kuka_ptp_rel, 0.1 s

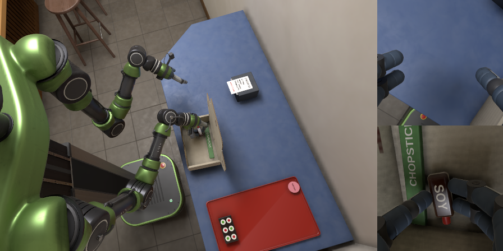R joints -54 11 92 -51 -77 -125, 468 105 29, 26 -17 -95, -96 4 -27, 18, tips 0 -17 145, 12 17 147, -12 20 146. L joints 36 -7 140 51 -100 99, 439 348 189, 48 14 -87, 49 -86 13, 76, tips 0 47 145, 12 -46 147, -12 -46 147. Torso joints 664. Base. Camera 411 -268 1137, 1 35 -93, 96 -26 -9

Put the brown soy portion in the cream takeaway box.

R: PTP_REL {A1 0.05, A2 0.04, A3 -0.12, A4 0.01, A5 0.08, A6 0.03}
R: GRIP(19.8)
R: SET_thumb({thumb_x 0.0, thumb_y -2.2, thumb_z 0.5})
R: SET_index({index_x 0.0, index_y 2.6, index_z 0.6})
R: SET_middle({middle_x 0.0, middle_y 2.0, middle_z 0.5})
L: GRIP(76.3)
